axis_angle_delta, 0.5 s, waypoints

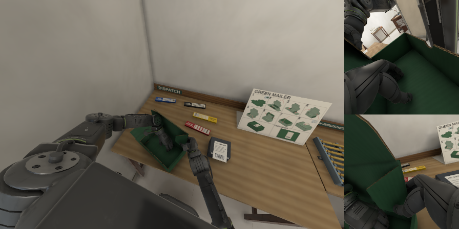R 433 98 129, 21 76 -62, 95 -32 -6, 19, tips 11 18 104, 17 50 105, 3 51 105, -11 52 102, -23 48 92. L 399 209 16, -13 1 -99, 28 96 -3, 45, tips 13 -12 105, 18 -70 105, 3 -69 106, -11 -71 103, -23 -72 92. Base. Head 24 49. Camera 120 32 731, 60 26 -76, 40 -92 0

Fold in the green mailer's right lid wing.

right position: 1.5 -0.4 -0.3; rotation: 0.31 0.95 0.00 15.4; gripper: 0.0; thumb: 0.1 1.8 -0.3; index: 0.0 -1.1 -0.2; middle: 0.1 -0.8 -0.2; ring: 0.0 -0.2 0.0; little: 0.0 -0.5 0.0
left position: -0.2 0.1 -0.9; rotation: 0.93 0.35 0.07 1.2; gripper: 5.1; thumb: -0.1 0.2 -0.1; middle: -0.1 -0.7 0.2; ring: 0.0 0.0 0.0; little: 0.0 -0.1 0.0
base: 0.0 0.0 0.0
